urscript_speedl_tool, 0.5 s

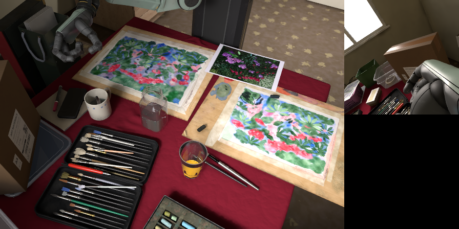R -268 552 676, 44 43 -79, -89 10 -44, 28, tips 22 24 129, 22 89 130, 8 53 89, -13 48 80. Camera 817, 0 77 64, 100 0 0

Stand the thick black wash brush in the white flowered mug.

halt
